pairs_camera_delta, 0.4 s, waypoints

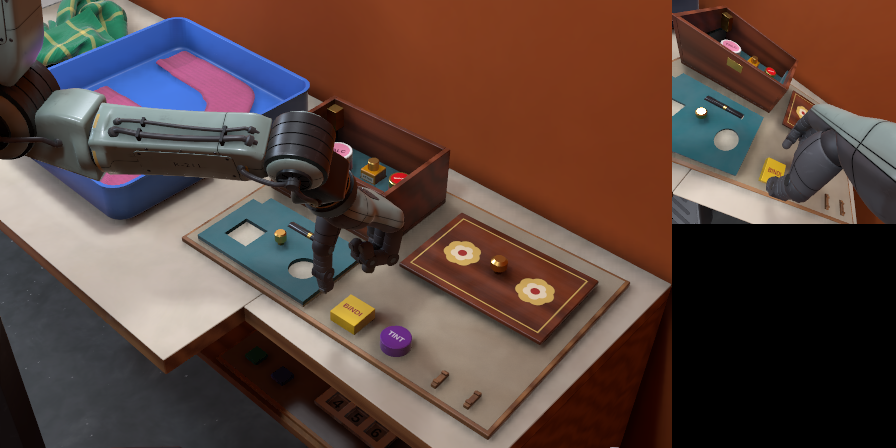R 17 62 1190, -11 82 56, 76 -30 58, 35, tips 20 19 149, 20 93 150, 8 52 90, -13 49 80. Camera 891, 0 -77 -64

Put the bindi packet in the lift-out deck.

position x=+5 y=+28 z=+1 rotation rx=+5.3 ry=-2.8 rz=-9.7 thumb thumb_x=+0 thumb_y=+0 thumb_z=+0 index index_x=+0 index_y=+0 index_z=+0 middle middle_x=+0 middle_y=+0 middle_z=+0 ring ring_x=+0 ring_y=+0 ring_z=+0
